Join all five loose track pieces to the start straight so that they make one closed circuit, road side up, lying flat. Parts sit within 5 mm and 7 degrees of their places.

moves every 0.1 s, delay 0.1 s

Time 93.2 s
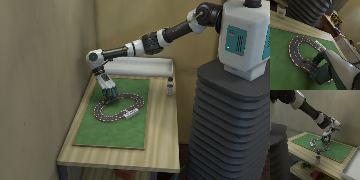C532 R469735602501600500571499429033t516524624i524571625m506571625r490543556l478542551e524663617

R500500499
R501501499501499500500
R501501500
R502501500
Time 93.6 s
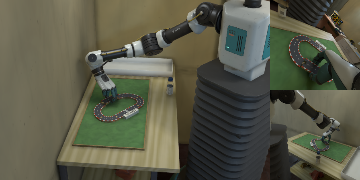C532 R469736602501600501572500430033t515524624i524571625m506571625r490543556l478542551e524664615

R502501499
R502501500
R502502499
R502502499
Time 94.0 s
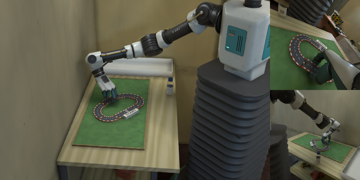C532 R469737602501600501572500430033t515524624i524571625m506571625r490543556l478542551e523664614

R502502499
hold
hold
hold
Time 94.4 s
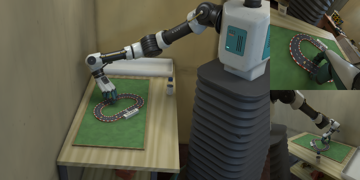C532 R469739602501600501572500430033t515524624i524571625m506571625r490543556l478542551e523665613

Rt501510498i499495499m500496499
Rt500501500i500499500m500499500
Rt500498500i500502500m500502500
R502498500t500496500i500504500m500504500
Rt500495500i500506500m500506500r500499502l500499501
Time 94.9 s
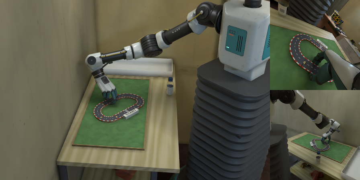C532 R469739602501600501572500430037t515521624i524573625m506573625r490543556l478542551e523665613

Ri500504500m500504500r500498504l500499504
Rr500497505l501498506
Rr500499506l501500504
R502494500m501501500l500500503
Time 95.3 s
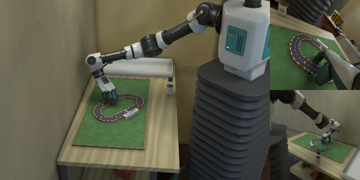C532 R469739602501600501572500430045t515517624i524577625m506577625r490540561l478540555e523664613

R502487500r500501503l500500502
R501477498t500491500i500509500m500509500r500500502
R502468494r500500502l501500501
R502462486l501500501
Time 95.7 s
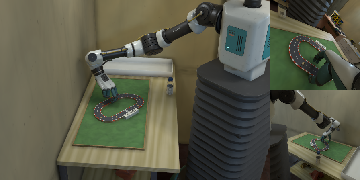C532 R469734601501600501572500430055t515512625i524582626m506582625r490541565l478540558e524664616

R501462474r500500501
R500467466l500499501
R500475464
R500483470
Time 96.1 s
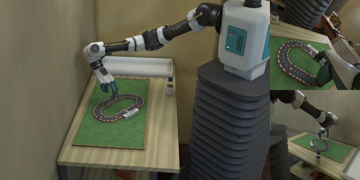C532 R469721592501600501572500430063t515508624i524586625m506586625r490541566l479539559e525661622

R500489479
R500493489
R501496495
hold
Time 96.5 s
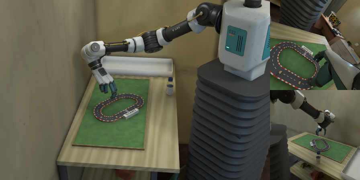C532 R468717585501600501572500430063t515508624i524586625m506586625r490541566l478539559e524662619

hold
hold
hold
hold
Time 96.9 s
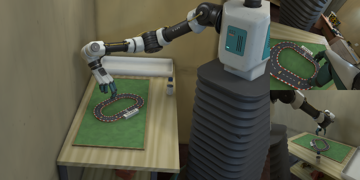C532 R468717584501600501572500430063t515508624i524586625m506586625r490541566l478539559e524662618

hold
hold
hold
hold
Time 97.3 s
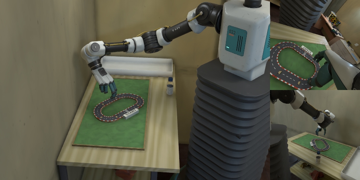C532 R468717584501600501572500430063t515508624i524586625m506586625r490541566l478539559e524662618

done
